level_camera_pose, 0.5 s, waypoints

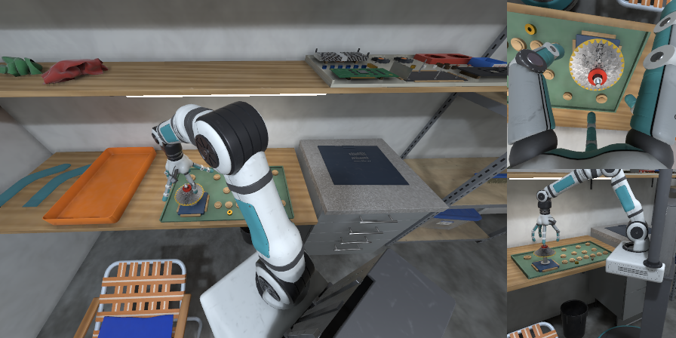R -301 582 499, 0 100 0, -70 0 71, 128, tips 0 -73 147, 113 -36 129, 42 58 147, -42 58 147, -113 -37 129. Base. Camera 781, 0 71 71, 100 0 0
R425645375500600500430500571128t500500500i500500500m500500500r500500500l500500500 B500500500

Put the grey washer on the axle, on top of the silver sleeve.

R437644372500600500432500573094t500513500i499500500m488483500r512483500l500500499
